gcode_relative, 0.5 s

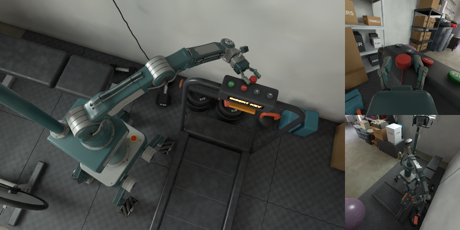R 556 -494 1010, -43 -89 12, -88 45 15, 46. Base. Camera -36 -465 2000, 26 17 -95, 53 -85 -1

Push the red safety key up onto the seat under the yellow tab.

G91 G1 X-1.4 Y-1.2 Z0.4 A0.0 B0.0 C0.0 S23.5
